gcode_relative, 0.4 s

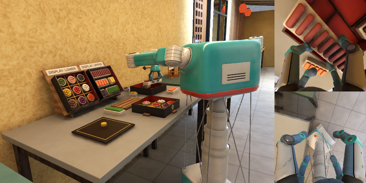R 327 -271 893, 0 -1 -100, -99 -10 0, 80, tips 0 -47 123, 47 0 123, 0 46 123, -46 0 123. L 497 175 880, -1 0 -100, 87 49 -1, 68, tips 0 62 125, 30 0 122, 0 -19 91, -29 0 123. Base. Camera -928 861 1188, 91 -34 -24, -35 -93 -4

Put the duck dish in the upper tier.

T1 G91 G1 X0.0 Y0.0 Z0.0 A0.0 B0.0 C0.0 S79.2
T2 G91 G1 X2.3 Y-0.2 Z-6.5 A-0.1 B-0.2 C0.8 S52.7
